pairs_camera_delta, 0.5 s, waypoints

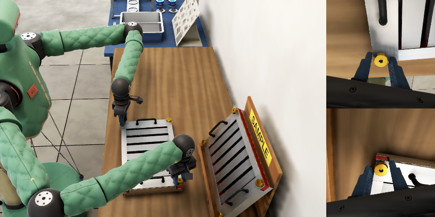R 69 295 1334, -2 75 66, -87 31 -38, 33. L -194 61 1590, -2 75 66, -22 64 -74, 33. Base. Camera 1154, 2 -75 -66

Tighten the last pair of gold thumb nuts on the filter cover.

R: position x=+0 y=+0 z=+0 rotation rx=+1.3 ry=-47.6 rz=-41.3 | L: position x=+0 y=+0 z=+0 rotation rx=+1.4 ry=-47.3 rz=-41.5 | base forward=+0 left=+0 turn_left=+0.0
